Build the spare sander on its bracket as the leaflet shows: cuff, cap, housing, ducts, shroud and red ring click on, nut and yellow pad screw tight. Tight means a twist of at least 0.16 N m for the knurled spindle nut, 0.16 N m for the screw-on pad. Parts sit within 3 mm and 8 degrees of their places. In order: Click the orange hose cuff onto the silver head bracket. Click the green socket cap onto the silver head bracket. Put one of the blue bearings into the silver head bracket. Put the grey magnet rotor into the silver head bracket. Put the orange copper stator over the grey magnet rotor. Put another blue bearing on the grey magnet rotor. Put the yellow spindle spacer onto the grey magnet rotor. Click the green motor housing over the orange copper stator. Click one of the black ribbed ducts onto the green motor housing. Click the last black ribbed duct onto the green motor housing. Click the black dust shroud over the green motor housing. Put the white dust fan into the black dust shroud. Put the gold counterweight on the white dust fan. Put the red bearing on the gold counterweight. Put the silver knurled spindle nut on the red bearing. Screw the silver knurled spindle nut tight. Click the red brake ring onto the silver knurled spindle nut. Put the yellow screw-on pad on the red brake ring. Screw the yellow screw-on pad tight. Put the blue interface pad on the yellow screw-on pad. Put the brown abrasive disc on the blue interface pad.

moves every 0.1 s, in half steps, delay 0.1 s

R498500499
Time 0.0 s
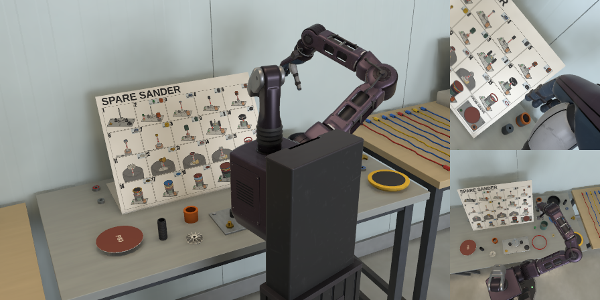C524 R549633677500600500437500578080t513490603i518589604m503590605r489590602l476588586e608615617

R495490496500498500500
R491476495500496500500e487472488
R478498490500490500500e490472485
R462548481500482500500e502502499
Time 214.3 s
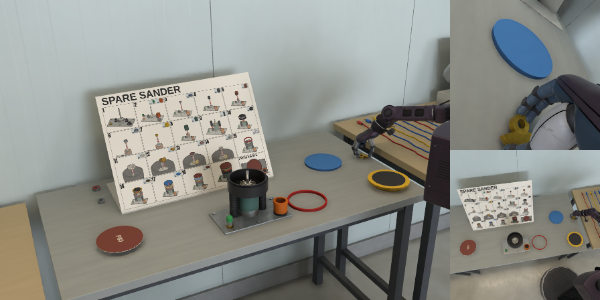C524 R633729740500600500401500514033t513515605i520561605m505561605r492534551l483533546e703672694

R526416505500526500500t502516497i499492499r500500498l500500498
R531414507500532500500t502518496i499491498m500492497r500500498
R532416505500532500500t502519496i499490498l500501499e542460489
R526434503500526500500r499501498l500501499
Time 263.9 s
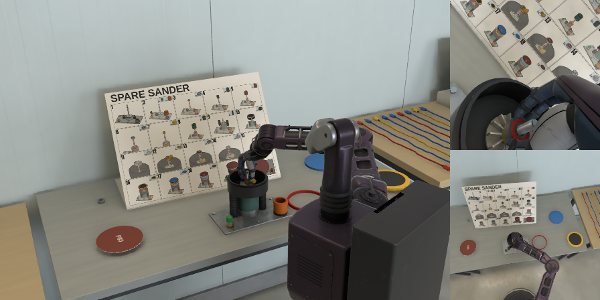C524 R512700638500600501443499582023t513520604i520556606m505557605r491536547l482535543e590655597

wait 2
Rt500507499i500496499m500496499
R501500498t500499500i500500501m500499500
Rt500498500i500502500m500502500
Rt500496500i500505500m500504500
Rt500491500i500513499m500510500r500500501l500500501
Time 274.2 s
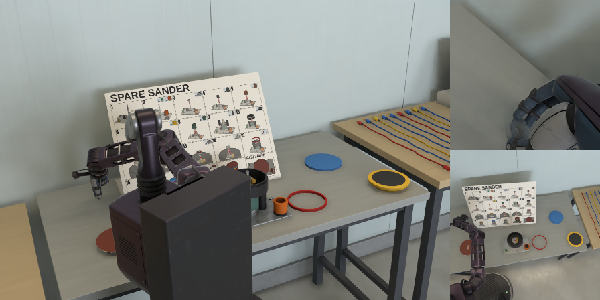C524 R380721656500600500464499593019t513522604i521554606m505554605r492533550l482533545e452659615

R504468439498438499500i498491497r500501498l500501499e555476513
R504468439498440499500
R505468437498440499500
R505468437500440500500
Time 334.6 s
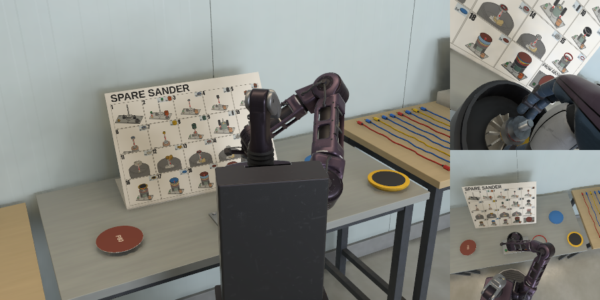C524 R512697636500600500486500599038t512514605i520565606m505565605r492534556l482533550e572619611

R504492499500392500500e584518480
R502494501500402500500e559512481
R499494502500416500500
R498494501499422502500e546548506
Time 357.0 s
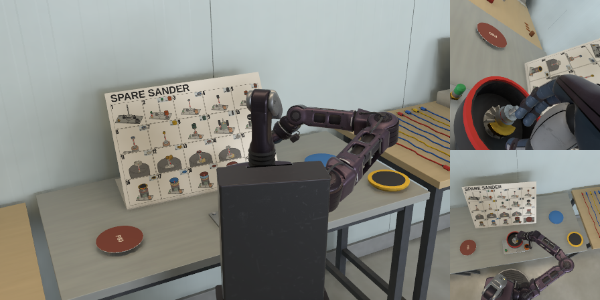C524 R522686637491600501401491509022t512522604i520557605m505557605r492533556l482533550e607645606

R499498498500500500500
hold
hold
hold
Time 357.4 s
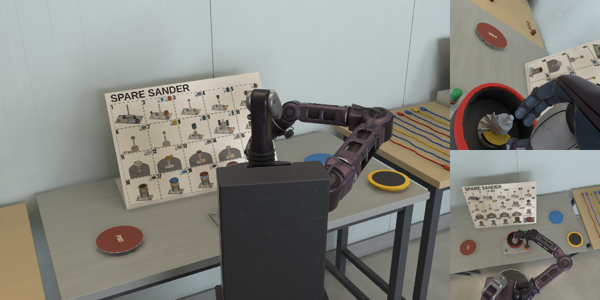C524 R520685637492600501401492509022t512522604i520557605m505557605r492533556l482533550e605644607

hold
Rt500494502i501508501m500504501r500500501
Rt500477501i501527499m500517501r499501512l500499504
Rt499461494i499541492m499534497r497521535l499506524
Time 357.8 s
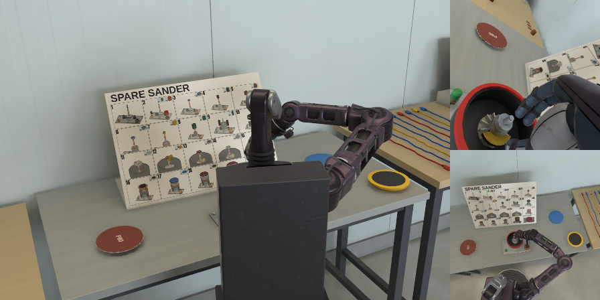C524 R520685637492600501401492509028t512519605i520561606m505559606r492533556l482533550e605644607

Rt499458487i498539487m498544488r496556538l495534538
Rt500467483i497529485m498538485r498570521l490566522
Rt501482488r500554501l492567497
Rr502525493
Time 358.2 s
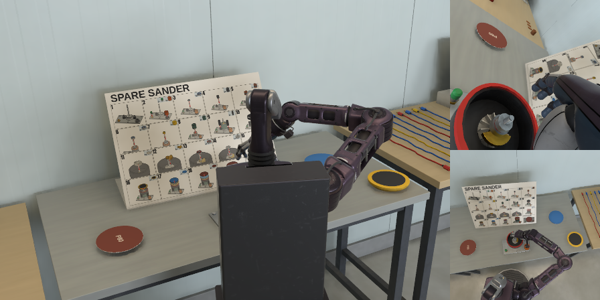C524 R520685637492600501401492509080t512473593i518606593m504605595r488591597l476578589e605644607

Rt501498498r501513493l500515486
R494500498t500502502i500497503m500497503r500504499l502502498
R480510499499500496500t500503502i500499502m500499501e483488510
R465520499498500491500t500511507i500494504m500496502
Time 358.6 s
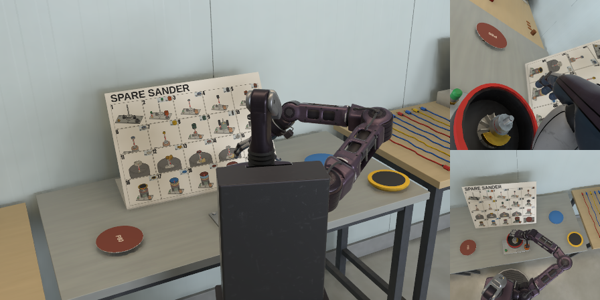C524 R520685637492600501401492509080t513470591i518608591m503609593r489608590l474604572e605644607

R455526498499500487500t500502502i500499501m500498501
R455526496499500489500t500509506i500494503m500496502
R472518496500500494500t500496498i500501500m500500501
Rt500502501i500497502m500499501
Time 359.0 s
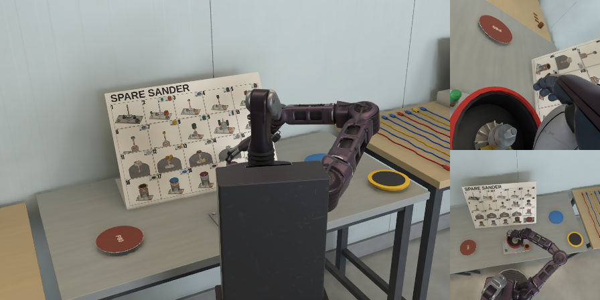C524 R512690637500600500400500509080t513478596i517604594m503605594r489607591l475603573e597641612

Rt500494496i500502499m500501500
R499498498
hold
Ri500501499
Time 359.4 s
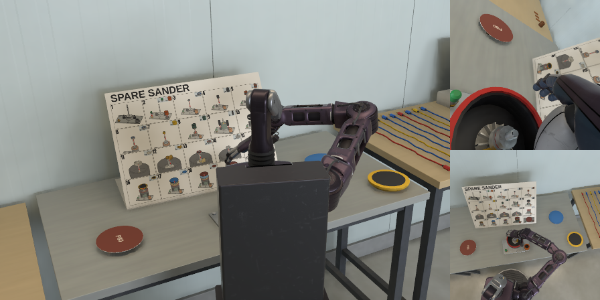C524 R512690637500600500400500509080t513473593i518605594m503606595r489607591l475603573e596641613

R498502499
R498514499
R498528499
R498536499
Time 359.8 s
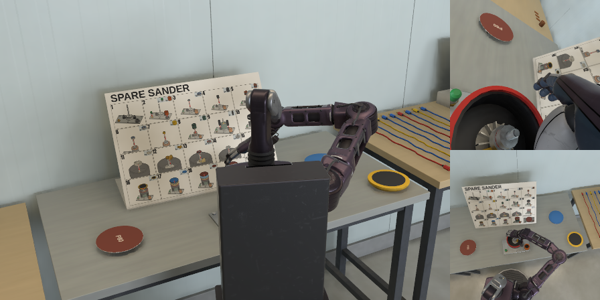C524 R512691637500600500400500509080t513472593i518606593m503606595r489607591l475603573e596642613

R498538499
R499534498
R499526498e497504503
R499520498
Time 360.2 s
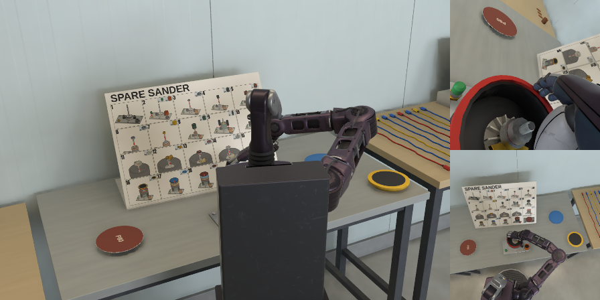C524 R511699637500600500400500509080t513472592i518606593m503607594r489607591l475603573e596645614

R499524498
R499528498t500501501
R498528499t501503502m500499501
R500526500t501507505i500497502m501497502
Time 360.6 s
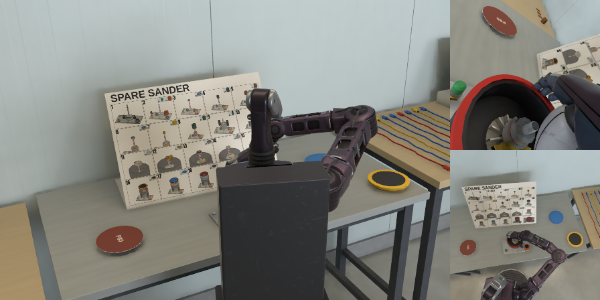C524 R511700637499600501400499509080t512471591i517607592m503608593r489607591l475603573e596645614

Rt501509506i501496503r500495504l501496504
Rt501506505i501497503
Rr500499501
Ri501497502r501497501
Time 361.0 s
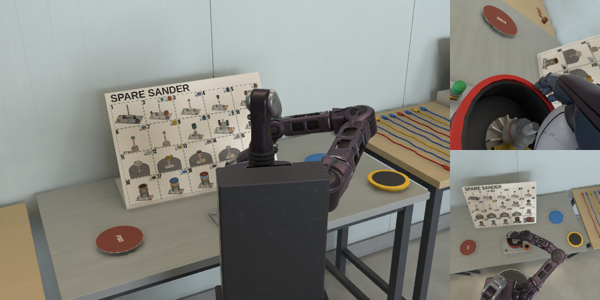C524 R511700637500600501400500509080t512470591i517608592m503609592r489606592l476599577e595645614

R502518501t501506504m500497501r501498501l500501500
R502508499t501503502i500498501m500498501r501500500l499503497
R502488499t501500500i500499500m500499500r500502498l499505495
R502462499i501500500m501500500r500503497l499504496
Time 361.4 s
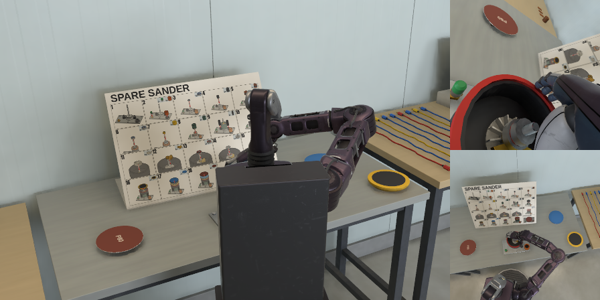C524 R511700637501600500400501509080t512471591i517609591m503610592r489607591l476600576e595645614

R500448500t501499499l499503496
R499452498t500499499i500501500l499502497
R497470497
Rm499500500l500501499
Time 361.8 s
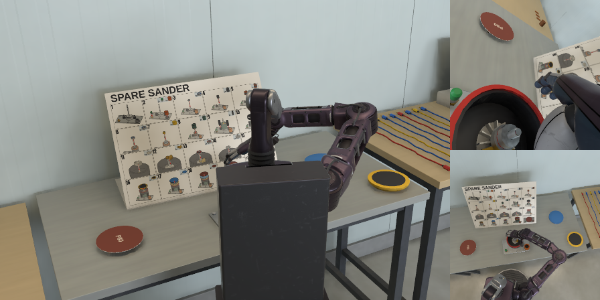C524 R512691637500600500400500509080t513470590i518609591m504609592r489610589l475604571e596642613

hold
hold
hold
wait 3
R499478498
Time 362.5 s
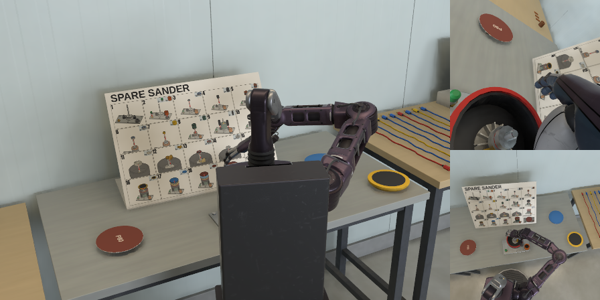C524 R512691637500600500400500509080t513470590i517609591m503609592r489610589l474604571e596642613

R499458498e498476491
R497462497e498478493
hold
hold
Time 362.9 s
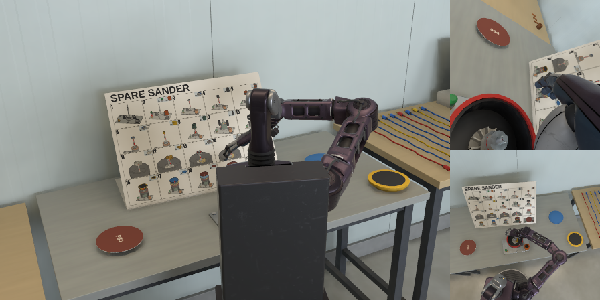C524 R511685637500600500400500509080t513470590i517609591m503609592r489610589l474604571e596638612

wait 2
Rt500500501i500499501
Rt500504504i501495505m501497503r500492504l500499501
Rt502510508i502489509m501491507r500462509l501484513
Rt501515511i502483511m502485511r501432490l505449515
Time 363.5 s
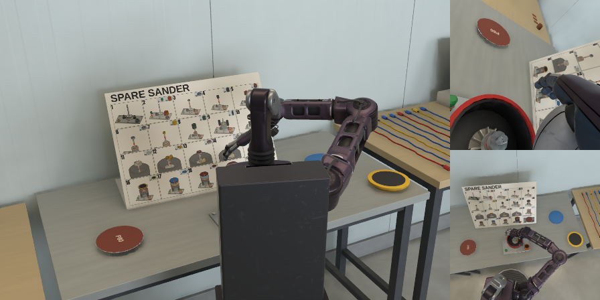C524 R511685637500600500400500509080t513471591i518608593m503609593r489608589l475604571e596638612

Rt501516509i502487508m502484510r502435470l507432491
Ri501490505m501488507r503461462l506446468
Rt499506502l503477466
Rt499502501l501496483
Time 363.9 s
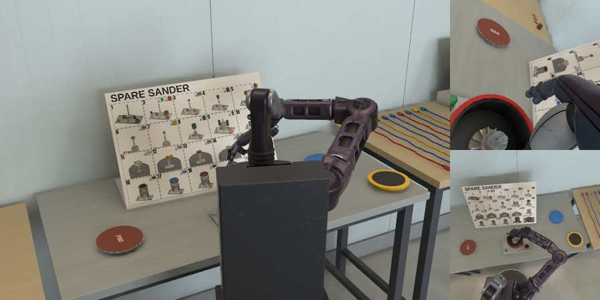C524 R511685637500600500400500509080t514488602i520592603m505592604r491536568l481536570e596638612

Rr500500495l501500495
R503500503498504501500t500517501i500488501m500488500l501500497
R514502510495514505500t500516501
R531504523487530511500t500514500i500487500m500489499r500500499
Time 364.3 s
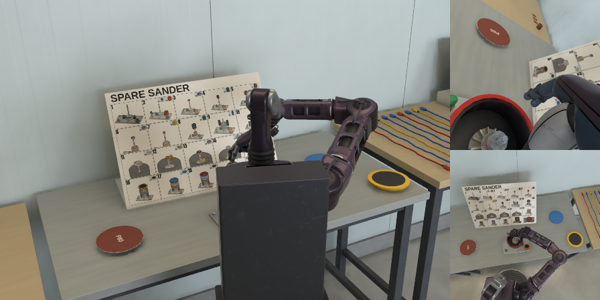C524 R512685637500600499400500510080t513492604i520587605m505587606r491534557l482533552e596639612

R549506534479548517500t500510500i500489500m500489500
R561508544473562522500t500514500i500488500m500488500
R566512547473568524500t500515500i500488500m500488500e559520458
R566512547472568526500t500512500i500488500m500488500e553518459
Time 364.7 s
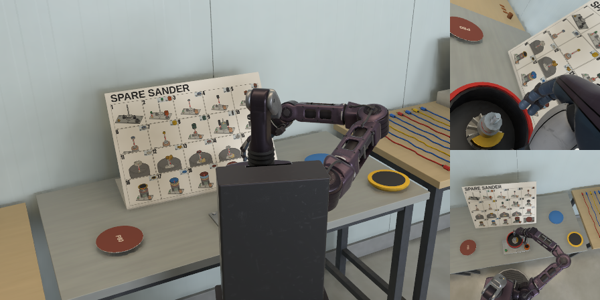C524 R520686643487598488408493539047t513511605i520570605m505571605r491533556l482533550e604643607

R566510545472568526500t500503500i500490500m500488500
R568510546471568523500t500502500i500495500m500495500
R567512543471566523500t500500499m500497500
R565512543471566523500t500506499i500497499m500498499r500500499l500500499
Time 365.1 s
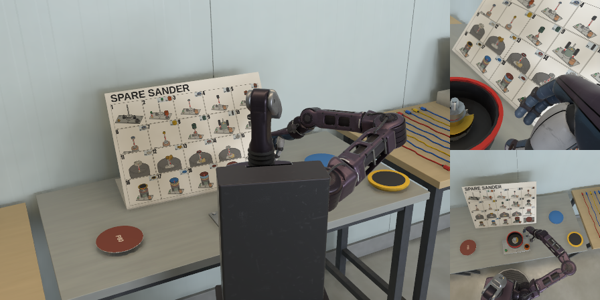C524 R533688653463591481438491578024t513520605i520557605m505558605r491533556l482533550e614646599

R565512543471568523500t500502500i500498500m500497500e525504470
R565510543471568523500t500506499i499496499m500497499e520498472
R565510543473568524500t500498500i500501500m500501500e519506476
R566512541473568524500t500499500i500501500m500500501e518514478
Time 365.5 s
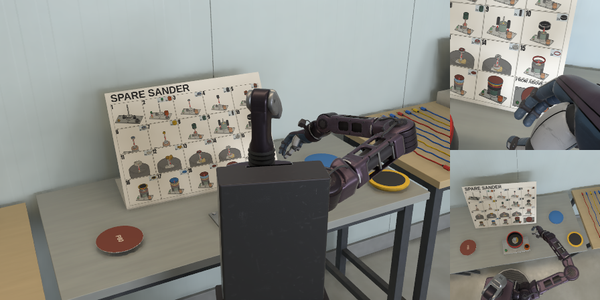C524 R546690662440579486480503598018t513524604i520555605m505556605r491533555l482533550e619648594

R569514538470568525500m500500501e518520480
R573516530470568525500
R580518520471568523500
R589522508471568523500e524524465
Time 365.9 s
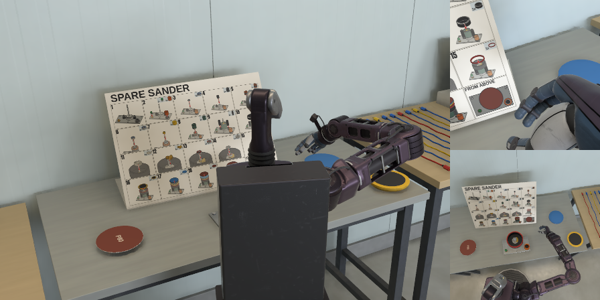C524 R560693670425566503524523594020t513523604i520556605m505556606r491533555l482533550e623651590

R594526497471568523500
R603530489471568523500
R604530483473568524500
R607532482473568524500
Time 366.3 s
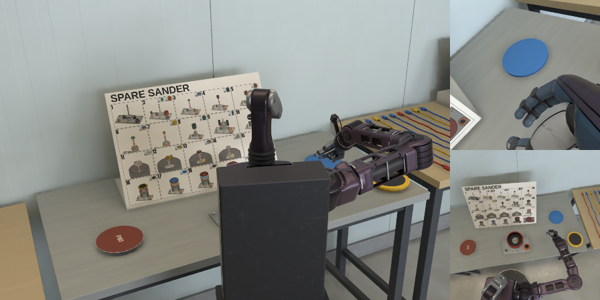C524 R579698671422556527557547568020t513523604i520556605m505555606r491533555l482533550e628656582

R607532482470570525500
R606532484470568525500
R602530483470568525500
R605532481469568523500
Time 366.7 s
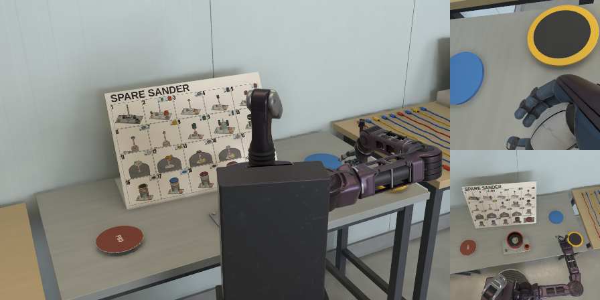C524 R601704668431551552569568526020t513523604i520556605m505555606r491533555l482533550e631660574

R604532483469568523500
R606530484471568523500
R604530485471568523500
R602528484471566523500
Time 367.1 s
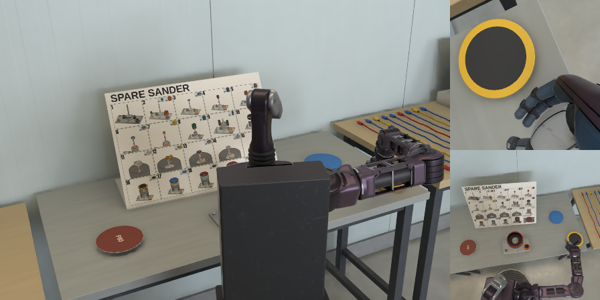C524 R623710665451553569557579479020t513523604i520556605m505555606r491533555l482533550e632661573

R601528486471566523500
R588524489476558520500
R564518493482544514500
R536510496488526507500
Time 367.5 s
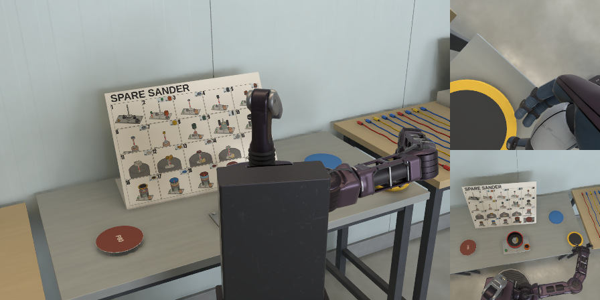C524 R642716663471560575531580448020t513523604i520556605m505555606r491533555l482533550e629661579

R513502497495512503500
hold
R499498498
hold
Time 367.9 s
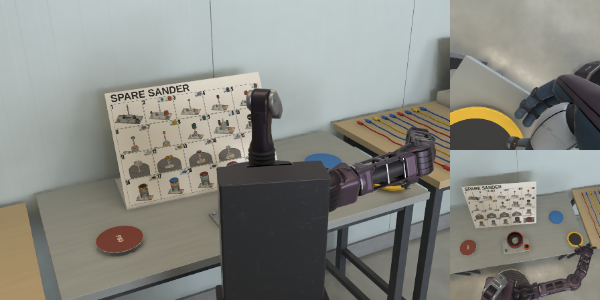C524 R649718662480564574517577438020t513523604i520556605m505555606r491533555l482533550e628661583

R498500499
R498506501498500499500
R498516501496500499500
R497530503494500498500
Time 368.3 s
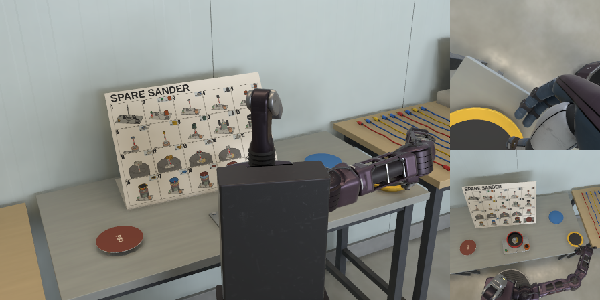C524 R649719663480564574517576438020t513523604i520556605m505555606r491533555l482533550e627661583

R498540508494500498500
R498540508494500498500e480510534
R495534509496500499500
R494522513
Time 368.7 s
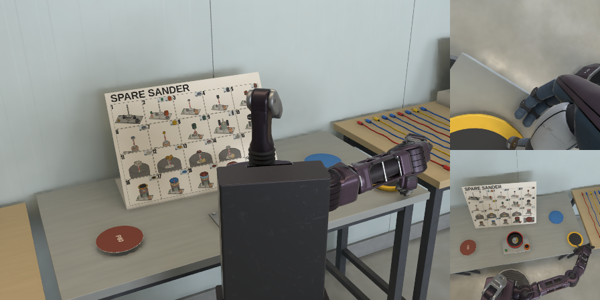C524 R649726664481567571517574435020t513523604i520556605m505555606r491533555l482533550e625663588

R493512519499500498500
R492502523
R490498522
R493498517
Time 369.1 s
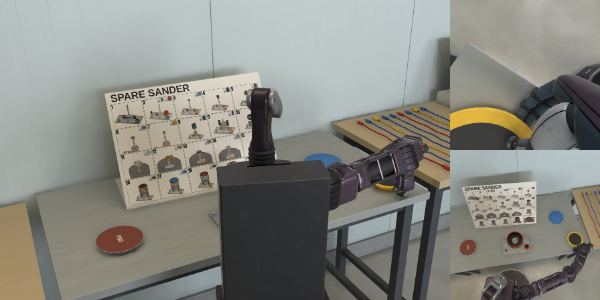C524 R648729668481568571518573434019t513523604i520556605m505555606r491533555l482533550e621665594

R495498511
hold
hold
hold
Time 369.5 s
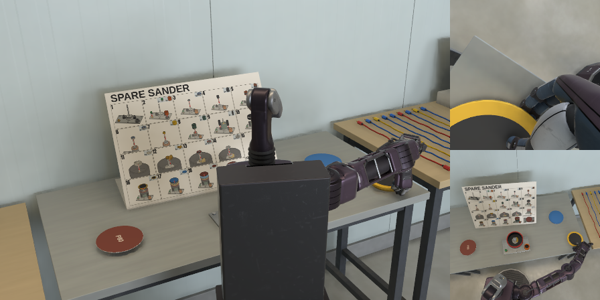C524 R647729670481568571518573434019t513523604i520556605m505555606r491533555l482533550e618666598

Rm500501499
hold
R497496497
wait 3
R499496496510500503500t500504500i500496500m500496500
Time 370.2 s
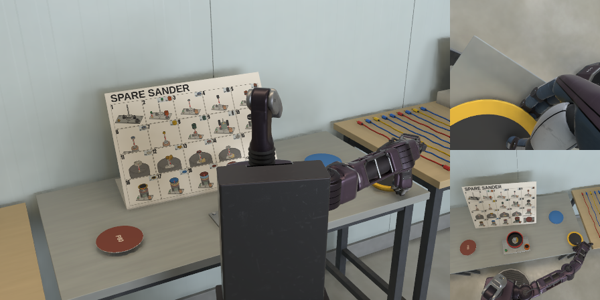C524 R647729670481568571518573434020t513523604i520556605m505556605r491533555l482533550e619666597

R500496494517500505500
R500494494515500504500i500501500
Rt500503500m500496500
Rt500503500m500498500
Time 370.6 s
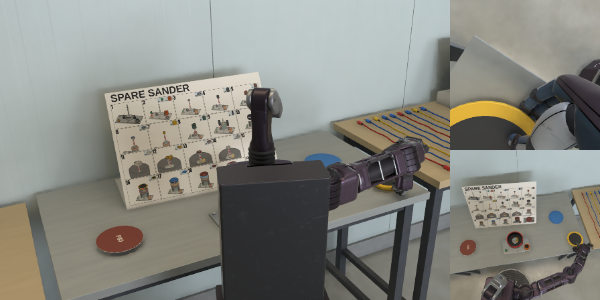C524 R648728670480562576516578440014t513527604i520554605m505553605r491533555l482533550e622665593

Rm500501500
Rt500503500
Rt500503500
hold
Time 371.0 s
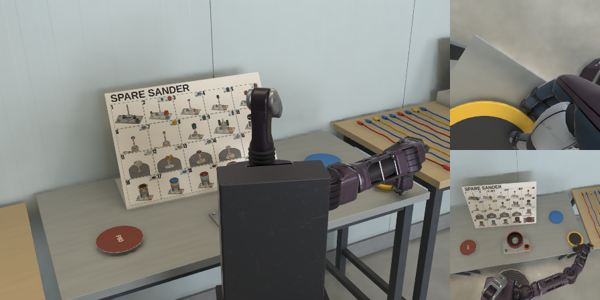C524 R647728670480562576516579441013t513530604i520557605m505554605r491533555l482533550e622665592

Rt500499500m500499500
Rt500504498i500497499m500496498
Rt501511495i499493498m500492497r500500498l500500498
Rt502518493i499490498m499490496l501500498
Rt502515494i499493498r500500497
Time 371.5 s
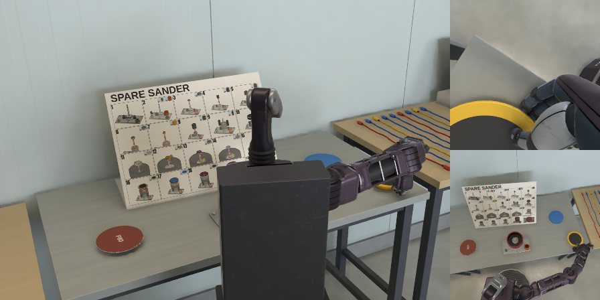C524 R647728670480562576516579440007t513534603i520554604m505553605r491533555l482533549e622665592

Rm499491496l501501498
Ri499493498m500490496r500500498
Rr500500498l500500498
Rr500500498l500500498
Rr500500498
R499498498506500502500
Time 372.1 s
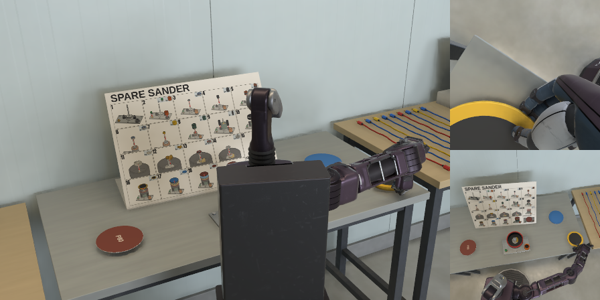C524 R647728670480562576516579441004t513535603i520552604m505552605r492533551l482534546e622665592

R499496498512500503500t501514494r500501498l500500498
R499492496521500506500
R499486496529500508500
R497484495537500510500
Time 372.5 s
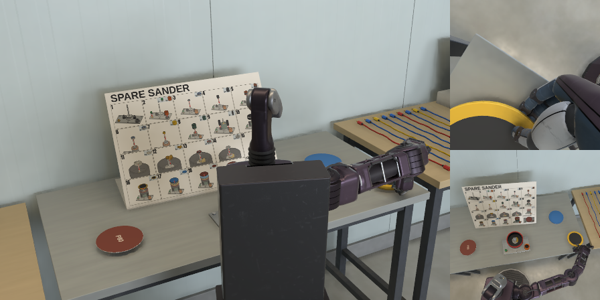C524 R647728670478555580515583447003t513535603i519552604m505551605r492534548l482534544e625665589

R497482495539500511500
R497478495537500510500t501514494i499493498m500490496r500501499l500501500
R499470498535500510500
R499456498533500509500t501515494
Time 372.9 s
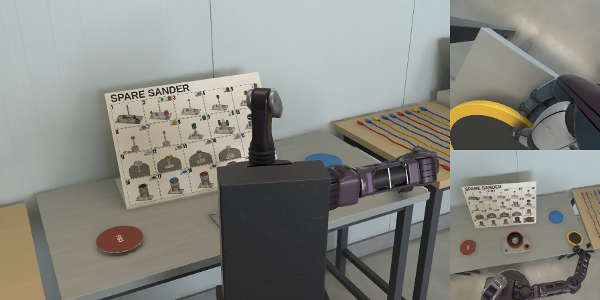C524 R647724670476533591509594468002t513536603i519551604m505550604r492534548l482534543e630667578

R497446495531500508500t501516493m499492497r500501499
R497452495523498506500t501517493
R497464497516498502500
R498480499
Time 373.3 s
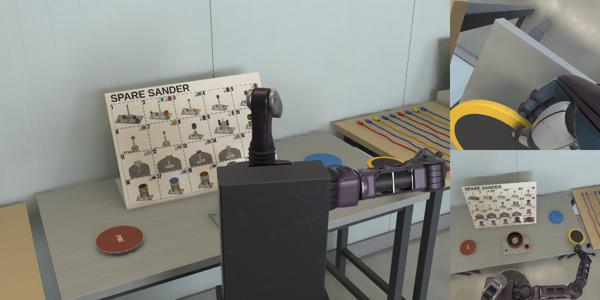C524 R648714670474513596503599488001t513535603i519550604m506549604r492535547l482535543e632666571

R496492501504500501500
hold
R496498499
hold
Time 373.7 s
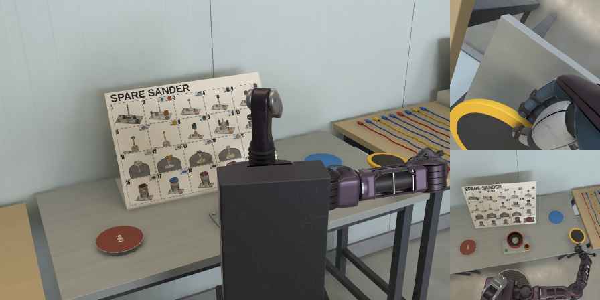C524 R648712670474509596503600491002t513536604i519550604m505549605r492536547l482535543e633666570

R499494498
R499484498t501517492i499493498m499491496e500488500
R498468499e500470500
R496452499e499454502
